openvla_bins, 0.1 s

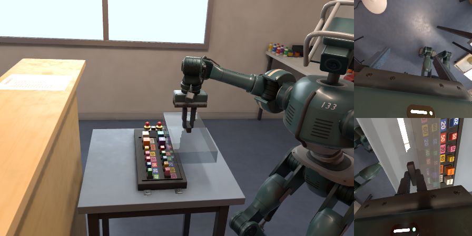R 39 22 1074, -6 91 41, -99 1 -17, 15. L 462 153 609, -6 91 41, -54 -38 75, 110. Base. Camera 620, 6 -91 -41

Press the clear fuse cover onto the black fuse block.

111 128 126 128 128 128 0 128 128 128 128 128 128 255 128 128 128
